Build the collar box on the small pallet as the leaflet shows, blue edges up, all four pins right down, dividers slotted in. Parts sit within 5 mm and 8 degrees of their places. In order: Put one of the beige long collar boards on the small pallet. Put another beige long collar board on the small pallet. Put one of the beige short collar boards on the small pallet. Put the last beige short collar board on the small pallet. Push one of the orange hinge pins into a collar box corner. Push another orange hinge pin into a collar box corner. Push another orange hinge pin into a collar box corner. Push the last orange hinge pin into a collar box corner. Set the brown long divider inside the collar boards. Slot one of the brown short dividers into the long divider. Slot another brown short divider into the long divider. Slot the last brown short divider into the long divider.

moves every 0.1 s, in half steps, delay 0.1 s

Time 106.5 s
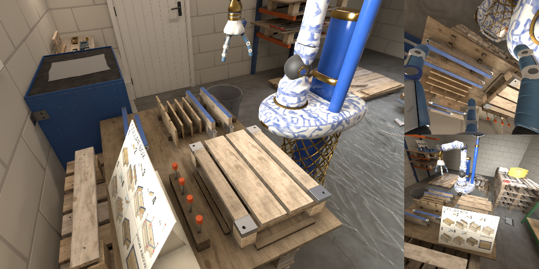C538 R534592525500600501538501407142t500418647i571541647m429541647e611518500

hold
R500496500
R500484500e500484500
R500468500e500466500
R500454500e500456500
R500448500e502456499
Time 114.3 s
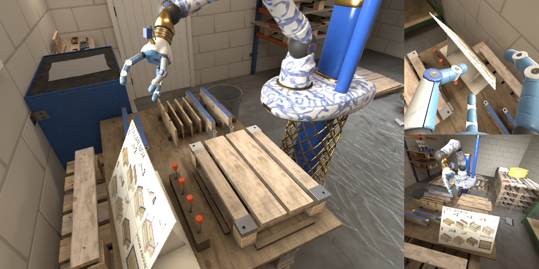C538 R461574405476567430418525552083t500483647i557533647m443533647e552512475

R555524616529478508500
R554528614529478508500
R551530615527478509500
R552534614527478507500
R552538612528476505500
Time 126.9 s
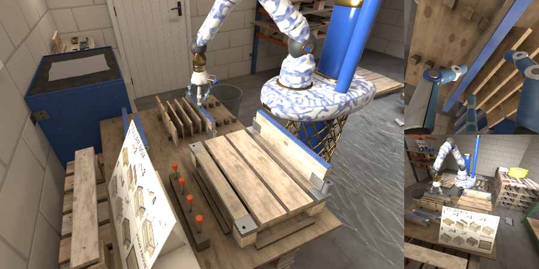C538 R493640503501600500408501462083t500483647i557533647m443533647e544516493

R495504505
hold
hold
R503512503501502502500e495506495
R506528507e487512499
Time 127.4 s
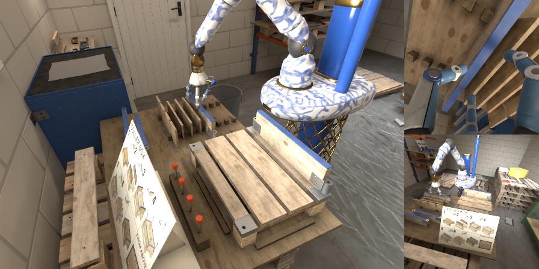C538 R492642504500600500407500462083t500483647i557533647m443533647e543517493

R504540505e478522504
R501546502e474526505
R500542500e478526504
R502532499e482520503
R500518500498500501500e490510503
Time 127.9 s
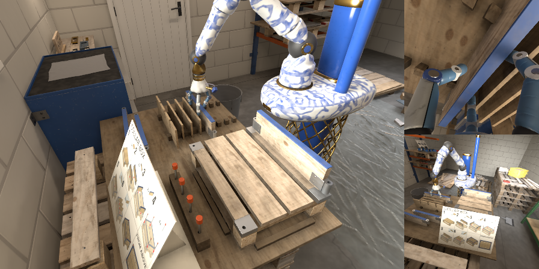C538 R492652505500600500407500462083t500483647i557533647m443533647e538522493

hold
hold
hold
Rt500510499i488492501m513493501
hold
Rt500511498i488493501m512493501
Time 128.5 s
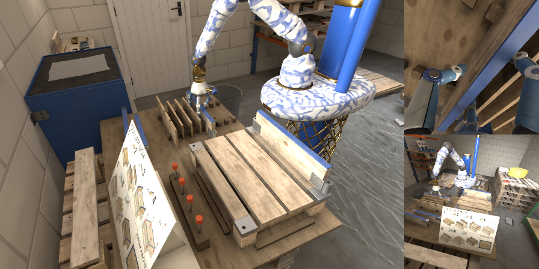C538 R492653505500600500407500462072t500487646i552530647m448530647e537523494

Rt500508498i488493500m512493500
Rt500507497i488493499m512493499
Rt500509496i488492499m512492499
Rt500511494i489491498m510490498
Rt500514493i491489498m509488498
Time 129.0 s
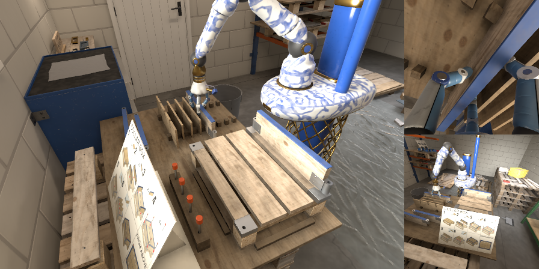C538 R492653505500600500407500462050t500494646i539525647m461525648e537523494

Rt500515492i492487498m508486498
Rt500516491i493488498
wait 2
R500480500
R500460500
R499438498
R502420491
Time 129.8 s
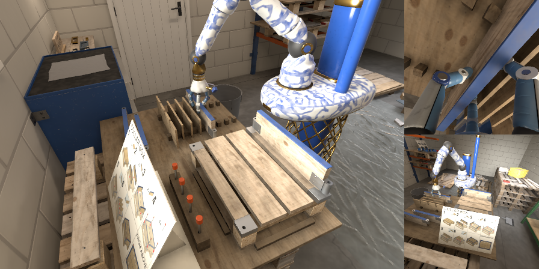C538 R492650505500600500407500462048t500494646i537525647m462525648e539521493

R502408470
R506404446
R509412421
R511422399
R512438385
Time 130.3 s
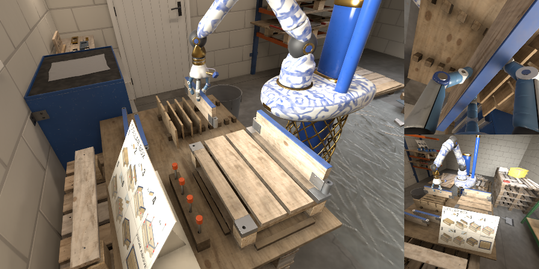C538 R493628494499600500407499462047t500494646i537525647m462524648e553509487

R514454378
R515468373
R515476373
R514484372
R514492370
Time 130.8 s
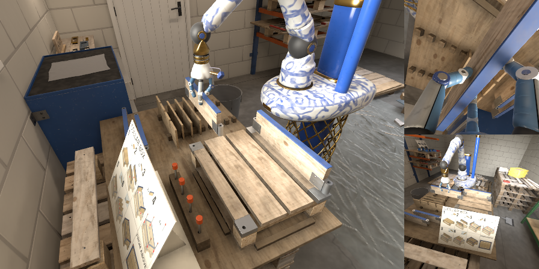C538 R496616462500600500407500463047t500494646i537525647m462524648e561506476

R515498369
R516502371
R514506372
R514508372
R515512373
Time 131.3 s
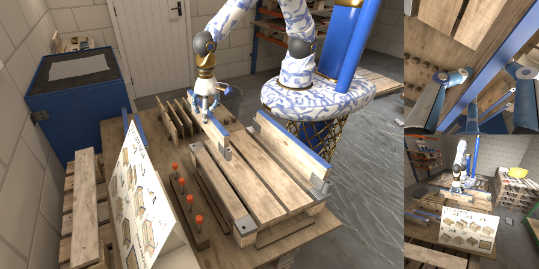C538 R500617425500600501407500463047t500494646i537525647m462524648e560513458

R515514373
R515516373498500501500
R513518376
R513518390
R510516408
